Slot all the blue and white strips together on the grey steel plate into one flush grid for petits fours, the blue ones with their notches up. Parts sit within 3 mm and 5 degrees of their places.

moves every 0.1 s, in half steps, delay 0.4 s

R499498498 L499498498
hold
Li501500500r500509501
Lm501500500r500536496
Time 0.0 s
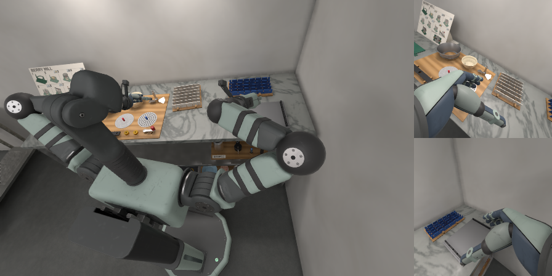C554 R520631387482566573598503521081t513490603i518589604m503590605r489590602e538589297 L407644418568555549571469437081t513510603i518411604m503411605r489410602e339588356

Li502500500m502500500r502553473
Lr502543457
Lr502520463
hold
Lr500501494
Lr500499496
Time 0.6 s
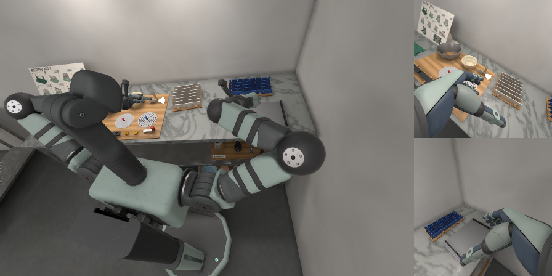C554 R520631387482566573598503521081t513490603i518589604m503590605r489590602e538589297 L407644418568555549571469437081t513510603i519411604m504411605r489448596e339588356

B501500497
Lr500499498 B502500490
B505499480
B507499470
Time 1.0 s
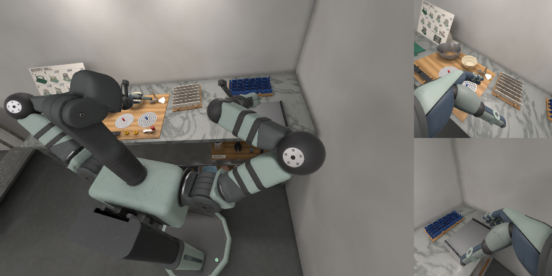C554 R520631387482566573598503521081t513490603i518589604m503590605r489590602e538589297 L407644418568555549571469437081t513511603i520411604m505411605r491468559e339588356

L502500499 B509498461
B511498452
B514497443
B516497436
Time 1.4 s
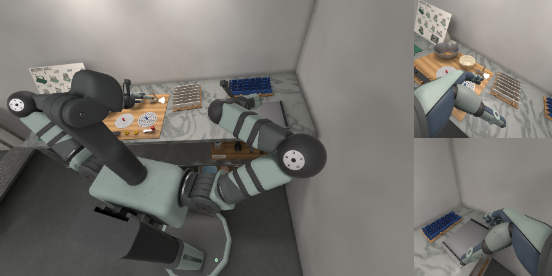C554 R523631385484566573598503519081t513490603i518589604m503590605r489590602e538589295 L411644419569555547569469435081t513511603i520411604m505411605r491466556e341588359

B517496430
R501500497 B517496425
B518496420
B519496418
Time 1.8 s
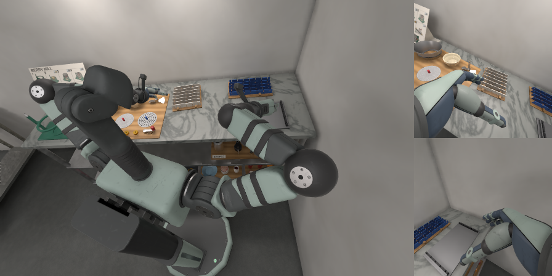C554 R536631376494566575600503505081t513490603i518589604m503590605r489590602e539589284 L430644425575555538560469426081t513511603i520411604m505411605r491466556e353588375

B520495416
B520495416
B519496417
B519496420
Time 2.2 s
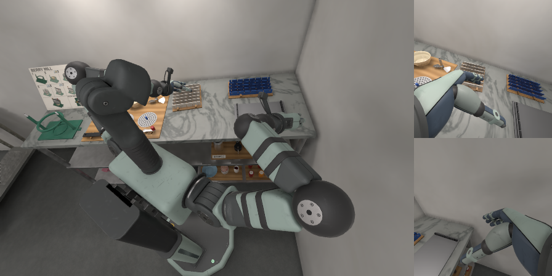C554 R555631357510566574599503484081t513490603i518589604m503590605r489590602e538589267 L462644428581555521543469415081t513511603i520411604m505411605r491466556e376588395

B518496423
B517496428
B515497434
B514497440
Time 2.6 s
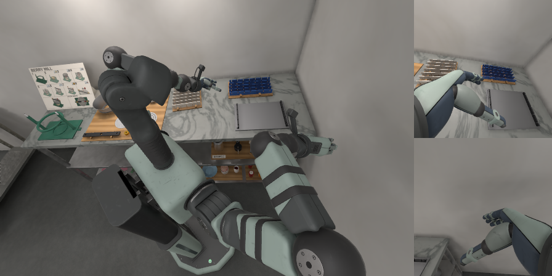C554 R571631332528566569592503460081t513490603i518589604m503590605r489590602e533589248 L498644423584555501521469407081t513511603i520411604m505411605r491466556e406588412

B512498448
B511498457
B508499467
B506499476
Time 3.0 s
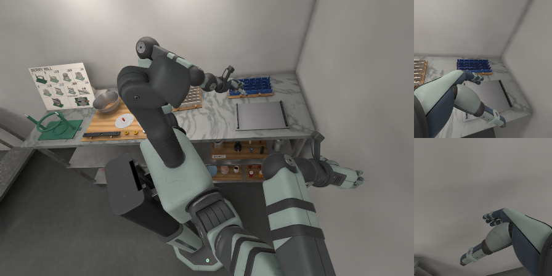C554 R580631306542566562581503442081t513490603i518589604m503590605r489590602e524589233 L527644411582555483501469405081t513511603i520411604m505411605r491466556e435588421

B503499486
hold
hold
hold
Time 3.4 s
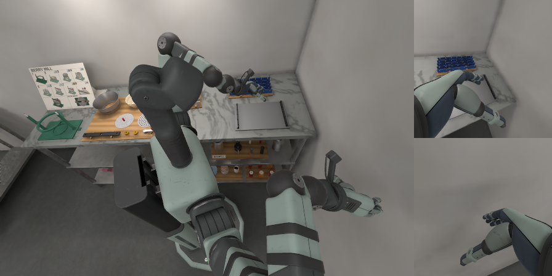C554 R582631291549566556573503432081t513490603i518589604m503590605r489590602e518589225 L544644401579555472489469406081t513511603i520411604m505411605r491466556e454588423

hold
hold
hold
hold
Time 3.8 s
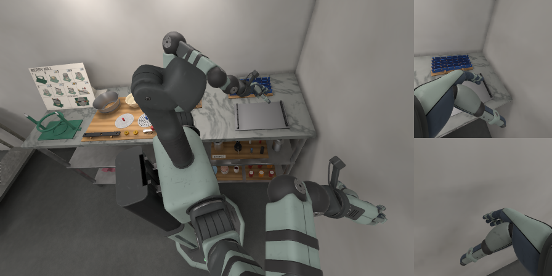C554 R582631287551566555571503430081t513490603i518589604m503590605r489590602e516589224 L547644399578555470486469406081t513511603i520411604m505411605r491466556e458588423

hold
L497498508t500497501i500505501m500503500
L497500521501500502500t500494501i500509501m500506500e497524521
L494500552504500504500t500491501i500511501m500509500e486546540
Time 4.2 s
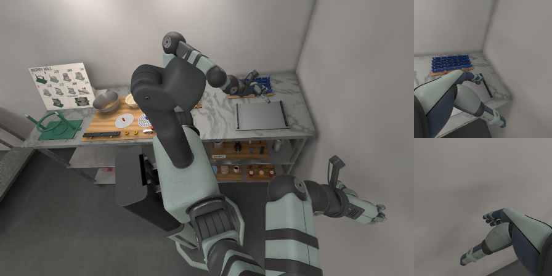C554 R582631288551566555571503430081t513490603i518589604m503590605r489590602e517589224 L547644399578555470486469406081t513511603i520411604m505411605r491466556e458588423

L491500582508498507500t500490500i500510500m500510500e472560547
L490498607509498509500t500490500i500510500m500511500
L490498616509498509500t500489500i500511500m500511500
L490498619512498510500t500489500i500511500m500511500
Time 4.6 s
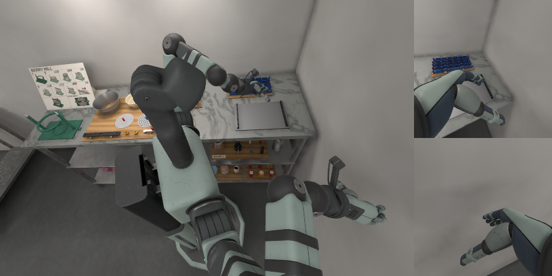C554 R582631287551566555571503430081t513490603i518589604m503590605r489590602e517589224 L547644404577556471487470406074t513505605i520420606m505417605r491466556e456593427

L490500621512498510500t500489500i500511500m500511500
L492500620512498510500t500489500i500511500m500511500
L492504620512498510500t500490500i500506500m500511500
L491516618512498510500t500490500i500506500e497544517
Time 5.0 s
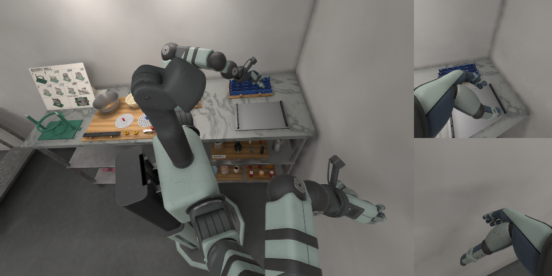C554 R582631288551566555571503430081t513490603i518589604m503590605r489590602e516589224 L546644425575562475489474404051t513493605i520432606m505429605r491466556e450603434

L490532619512498510500t500497500i500505500m500505500e504548518
L490548619512498510500t500496500m500504500e503550516
L490558621512498510500t500497499i500503499m500502499
L491564618512498510500t501485495i499507497m500507497r500500498
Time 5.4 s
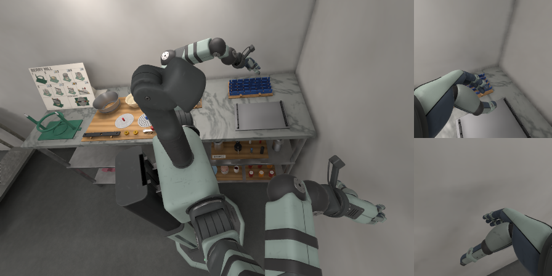C554 R582631288551566555571503430081t513490603i518589604m503590605r489590602e516589224 L545645451570569481492481402025t513481605i520443606m505442605r491466556e445613438

L491564618513498509500t500498500i500499500m500501500r500500499
L492564615513498509500t500496499i500501500m500502500
L494564614511498508500t501490497i499505499m500505498r500499498
L495564603511498508500t500502500i500499500m500499500r500500501
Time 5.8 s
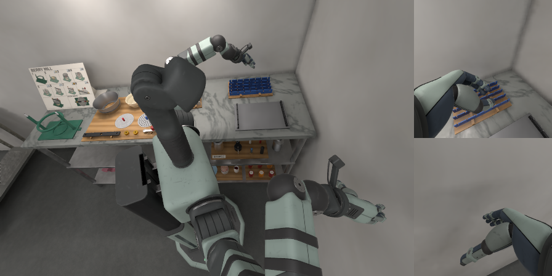C554 R582631288551566555571503430081t513490603i518589604m503590605r489590602e517589224 L543656476565575487494488401015t513475604i520449605m505447605r491466556e446622441

L496562587510498506500t499507502i501496501m500497501
L497564566507500505500t499509503
L499562543505500502500m500498501
L501554520503500501500
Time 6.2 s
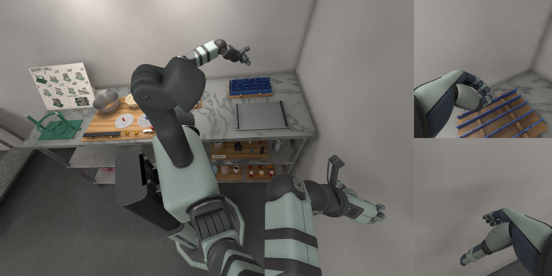C554 R582631288551566555571503430081t513490603i518589604m503590605r489590602e517589224 L542670502560580494496495400000t514465601i519453604m505452603r491466554e452624442

L501544506
L500528500502500499500
L499514498
L498504496
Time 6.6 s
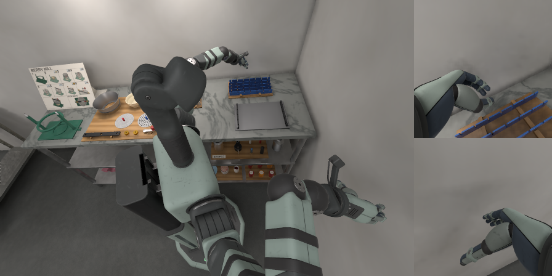C554 R582631288551566555571503430081t513490603i518589604m503590605r489590602e516589224 L541684515557582498497500400014t512474604i520448605m505448605r491466556e463627442

hold
hold
hold
hold
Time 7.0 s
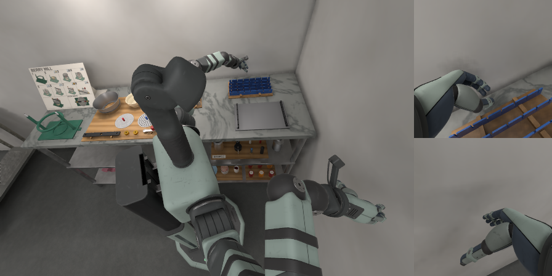C554 R582631288551566555571503430081t513490603i518589604m503590605r489590602e516589224 L541690516557582498497500400014t513474604i520448605m505448605r491466556e465630442

hold
L497494495
hold
hold
L498498496
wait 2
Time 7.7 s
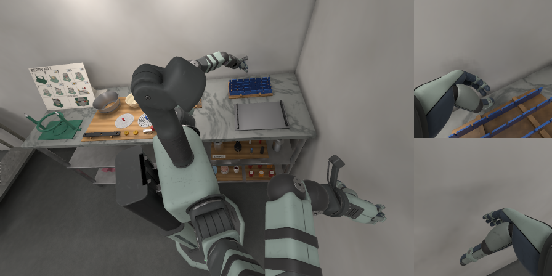C554 R582631288551566555571503430081t513490603i518589604m503590605r489590602e516589224 L541690515558582498497500400014t513474604i520448605m505448605r491466556e465630442

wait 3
L504504494
L510516488500502500500
L519534484500504500500
L522546482500504500500
L518538487500504500500
L509524491
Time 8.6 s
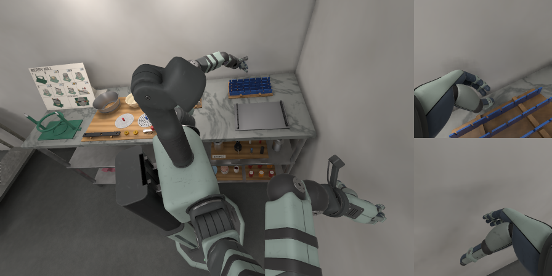C554 R582631288551566555571503430081t513490603i518589604m503590605r489590602e516589224 L541690515557582498497500400014t513474604i520448605m505448605r491466556e465630442

L502510495
hold
hold
hold
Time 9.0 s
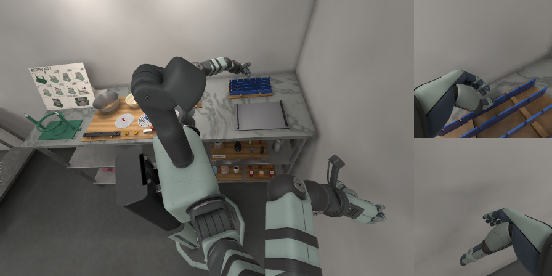C554 R582631288551566555571503430081t513490603i518589604m503590605r489590602e516589224 L546698512557582496494500400014t513474604i520448605m505448605r491466556e469633442

L498502496
L496512497
L496526497
L497536499t500498500i500502500m500501500
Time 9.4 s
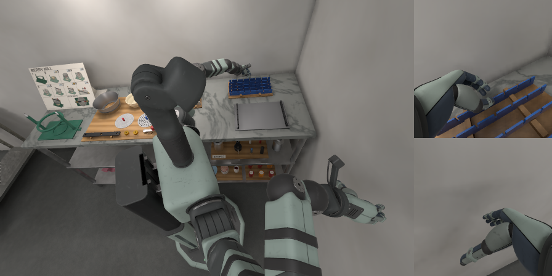C554 R582631288551566555571503430081t513490603i518589604m503590605r489590602e516589224 L546700512557582496494500400014t513474604i520448605m505448605r491466556e470634442

L499532498t500495500i500505500m500504500
L498520496t500495500
L498506496t500495500i500505500m500505500
Lt500495500i500505500m500505500
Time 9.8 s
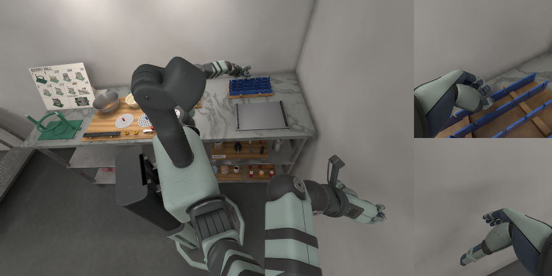C554 R582631288551566555571503430081t513490603i518589604m503590605r489590602e516589224 L546705512557582496494500400014t513474604i520448605m505448605r491466556e471637442

Lt500495500i500506500m500505500
Lt500499500m500505500
Lt500496498i499502498m500501499r500500499
Lt501495498r500500498
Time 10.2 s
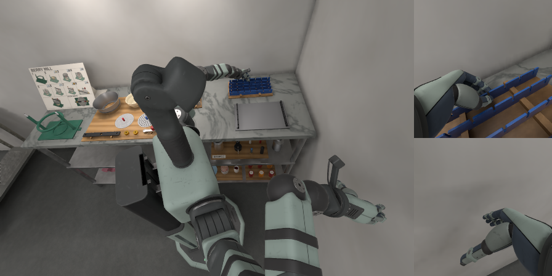C554 R582631288551566555571503430081t513490603i518589604m503590605r489590602e516589224 L546708512557582496494500400003t513469605i520453606m505453605r491466555e472638442

Lt501495498i499501499
L499494498t500496499i499501500r500499498
L499484498t500497499
L499462498
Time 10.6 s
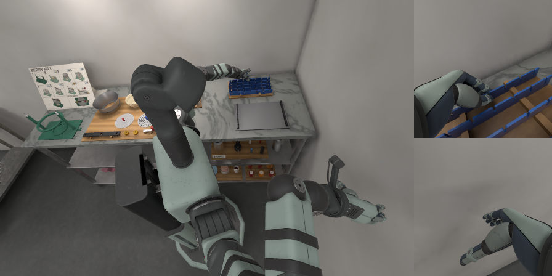C554 R582631288551566555571503430081t513490603i518589604m503590605r489590602e517589224 L546708512557582496494500400000t513468605i520456606m505455605r491466554e472638442

L498444496
L498446496i500501499
L498464496r500500501
L498482496
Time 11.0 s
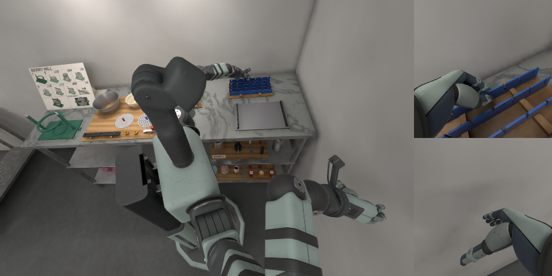C554 R582631288551566555571503430081t513490603i518589604m503590605r489590602e516589224 L546706512557582496494499400001t513468604i520455606m505454605r491465552e472638442

hold
hold
Lt500498500
hold
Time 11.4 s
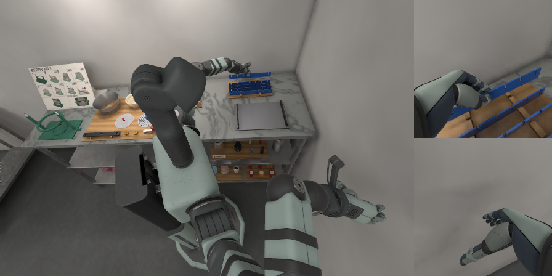C554 R582631288551566555571503430081t513490603i518589604m503590605r489590602e516589224 L546697512557582496494500400001t513468604i520455605m505454605r491465552e469633442

L500492487
L500488473
L503486443501500502500
L505486411502498504500
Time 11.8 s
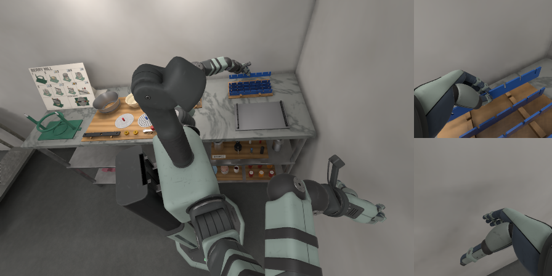C554 R582631288551566555571503430081t513490603i518589604m503590605r489590602e516589224 L546697512557582496494500400001t512468605i520455605m505454605r491465553e469633442

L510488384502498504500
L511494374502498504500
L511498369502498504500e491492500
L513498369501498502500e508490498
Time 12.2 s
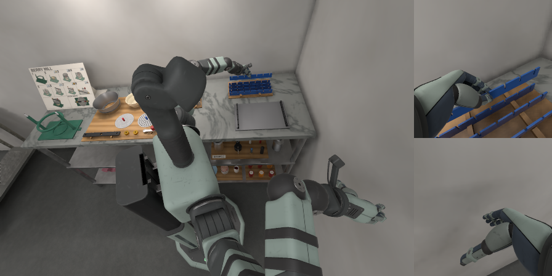C554 R582631288551566555571503430081t513490603i518589604m503590605r489590602e516589224 L547696504557582497494500400001t512468605i520455605m505454605r491465553e465630442

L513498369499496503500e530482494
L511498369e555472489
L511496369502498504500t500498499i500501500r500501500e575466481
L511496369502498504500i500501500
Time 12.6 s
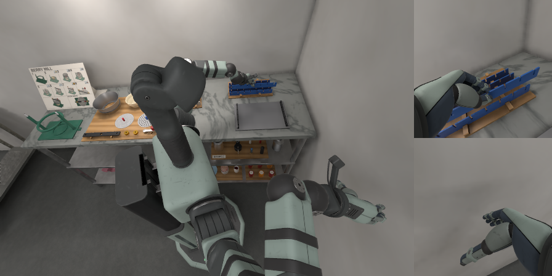C554 R582631288551566555571503430081t513490603i518589604m503590605r489590602e516589224 L548695478555584499496501400001t512468605i520455605m505454605r491465553e459627443

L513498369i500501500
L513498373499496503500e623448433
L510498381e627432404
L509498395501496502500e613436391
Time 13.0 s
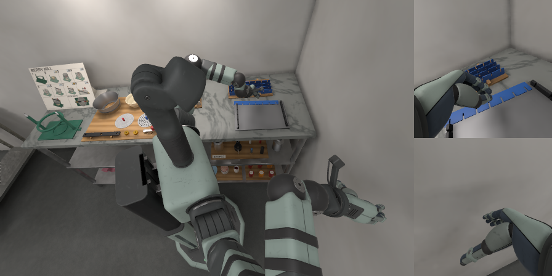C554 R582631288551566555571503430081t513490603i518589604m503590605r489590602e517589224 L550694451553585501498502400000t513465604i520456605m505455605r491466553e468622441

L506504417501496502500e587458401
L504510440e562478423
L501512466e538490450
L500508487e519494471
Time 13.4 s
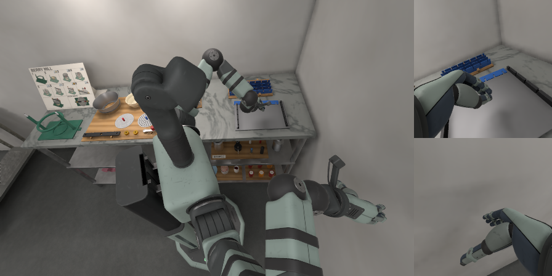C554 R582631288551566555571503430081t513490603i518589604m503590605r489590602e516589224 L553695426551586502500502400000t513465604i520456605m505455605r491466553e491611427

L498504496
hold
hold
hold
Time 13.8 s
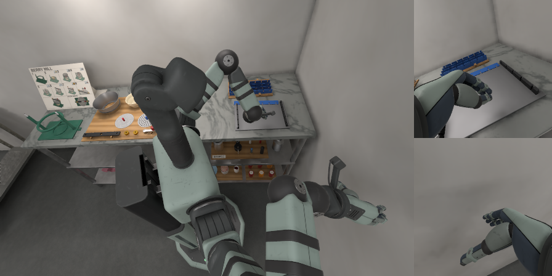C554 R582631287551566555571503430081t513490603i518589604m503590605r489590602e516589224 L553697415550586503502503400000t513465604i520456605m505455605r491466553e505605410

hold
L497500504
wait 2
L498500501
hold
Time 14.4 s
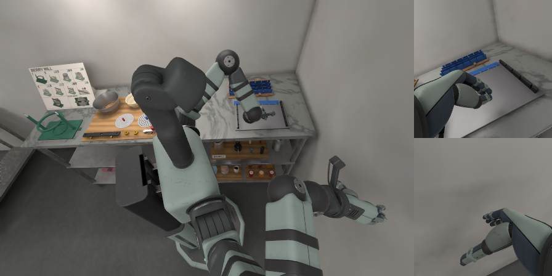C554 R582631287551566555571503430081t513490603i518589604m503590605r489590602e516589224 L553697415550586503501503400000t513465604i520456605m505455605r491466553e506604409

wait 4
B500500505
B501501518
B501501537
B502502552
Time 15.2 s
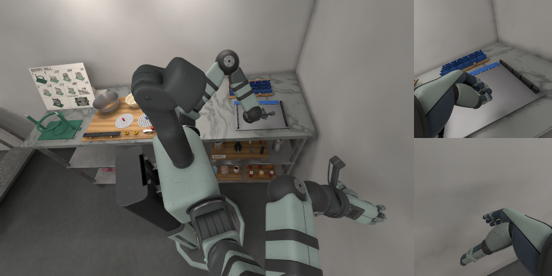C554 R582631287551566555571503430081t513490603i518589604m503590605r489590602e516589224 L553697415550586503501502400000t513465604i520456605m505455605r491466553e506604409

B502502560
L496500502 B502503557
B501502546
B501501529
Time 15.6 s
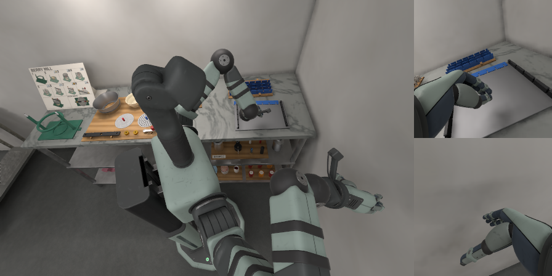C554 R584631296547566558576504435081t513490603i518589604m503590605r489590602e521589227 L546697422550586507508503400000t513465604i520456605m505455605r491466553e501604412

hold
hold
hold
hold
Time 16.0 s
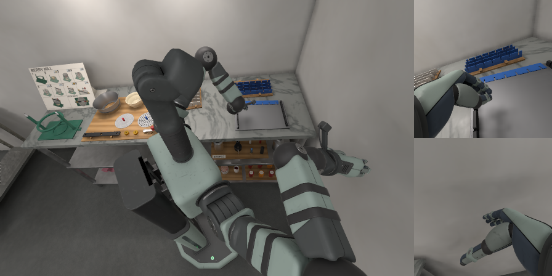C554 R585631319538567565585503447081t513490603i518589604m503590605r489590602e534589240 L529698437549586514523502403000t513465604i520456605m505455605r491466553e485604419

hold
hold
Lt500503501i500496501m500501499
Lt500515503i501482504m499508490
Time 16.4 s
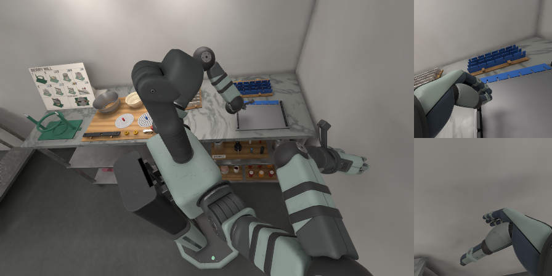C554 R586631319537566565585503448081t513490603i518589604m503590605r489590602e536589242 L528697437548586514524503403000t513465604i520456605m505455605r491466553e483604420

Lt500528503i498469503m499512475r500500501
Lt500538499i496467499m500507465r500500502
Lt501530497i493473495m501500471r500500502
Lt500519496r500500502
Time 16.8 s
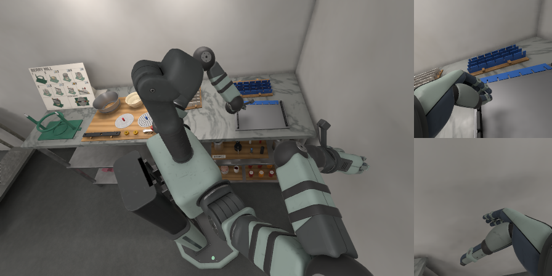C554 R585631319537566565585503448081t513490603i518589604m503590605r489590602e536589242 L528697437548586514524502403000t513467604i520454606m505456604r491466553e483604420

Li496491497
Lt500504499m500499498
hold
L498498501t500493501i500504501
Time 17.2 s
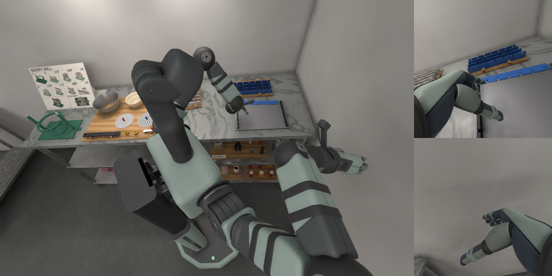C554 R586631319537566565585503448081t513490603i518589604m503590605r489590602e536589242 L528697437548586514524502403051t513505605i515417606m505465566r491466555e483604420

L503494505500502504500t500490498i500508500
L512492519499508512500t500489494i500510496
L524492539497516521500t500490490i500510491
L534492559496522533500t500490489i500509488
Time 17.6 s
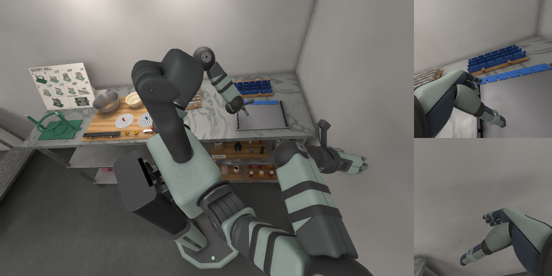C554 R586631319537566565585503448081t513490603i518589604m503590605r489590602e536589242 L528697437548586514524502403061t513510603i513411604m505463563r491466556e483604420

L543494568494526543500t500495493i500506492
L545500569494530543500t500496495i500504495
L543506564495528540500t500499500i500501500m500500499r500500499
L536514556497524535500t500499500i500501500
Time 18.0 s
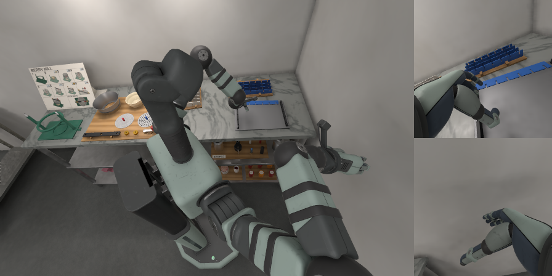C554 R585631319537566565585503448081t513490603i518589604m503590605r489590602e536589242 L532696442539591510516504401038t513495597i513426598m505463563r491466556e481604422

L529524541497518526500t500499499i500501499m500501500r501500500
L518526527499514516500t500499500i500500499m500500499
L507520514500508509500r500500499
L501510506t500499500i500501500m500500501r499500500
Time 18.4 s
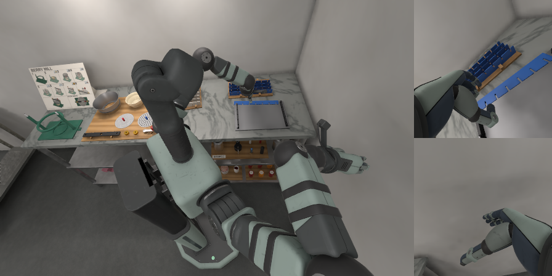C554 R586631319537566565585503448081t513490603i518589604m503590605r489590602e536589242 L541697456511599501496502400031t513490592i513431593m505463562r491466555e483606422

L499504503501500502500m500500501
Lr500500501
L497500499500500500500
L497498499
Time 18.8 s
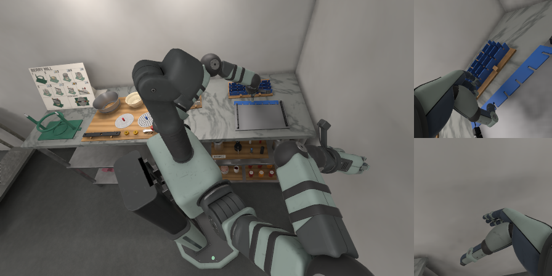C554 R586631319537566565585503448081t513490603i518589604m503590605r489590602e536589242 L544702461500600500487500401030t513489591i513431592m505463562r492466555e489613420

hold
hold
L496506502
L495518503500498500500
L496538504
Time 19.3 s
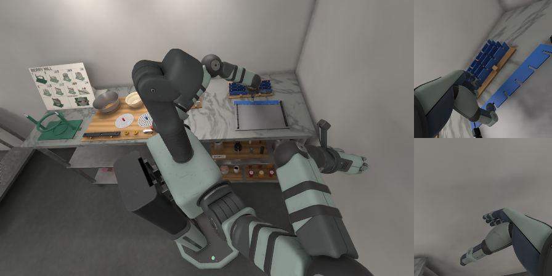C554 R586631319537566565585503448081t513490603i518589604m503590605r489590602e536589242 L544703461500600500487500401028t513489591i513433592m505463562r492466556e490613420

L497552504
L496546502
L497528499
L497510499
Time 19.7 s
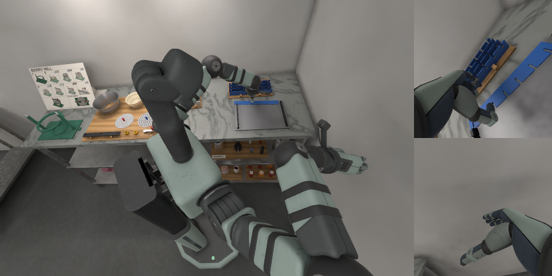C554 R585631319537566565585503448081t513490603i518589604m503590605r489590602e536589242 L544705462500600500488500401028t513489591i513433592m505463562r492466556e490614420

L497502499
hold
hold
hold
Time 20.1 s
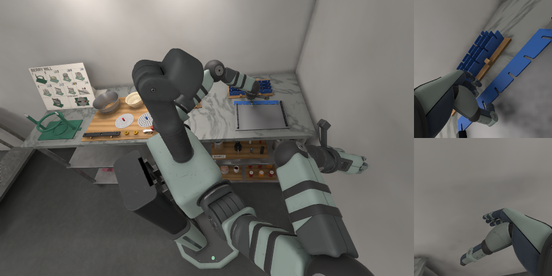C554 R586631319537566565585503448081t513490603i518589604m503590605r489590602e536589242 L544714462500600500488500401028t513489591i513433592m505463562r492466556e492620420

L499500498
L497502499
L497502499
L497502499
hold
L497502499
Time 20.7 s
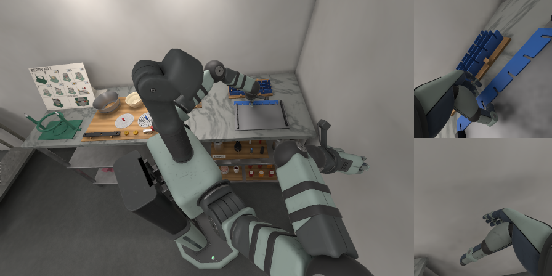C554 R586631319537566565585503448081t513490603i518589604m503590605r489590602e536589242 L544714462500600500488500401028t513489591i513433592m505463562r492466556e492620421

hold
hold
Lt499500500
hold
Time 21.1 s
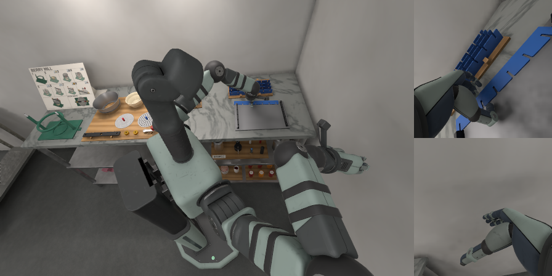C554 R586631319537566565585503448081t513490603i518589604m503590605r489590602e536589242 L544714462500600500488500401028t513489591i513433592m505463562r492466556e492621421

Lt500498500i500502500
Lt501495500i501505500
Li501505500
Li501505500
Lt500498500i500505500
Li500505500
Lt500498500i500505500
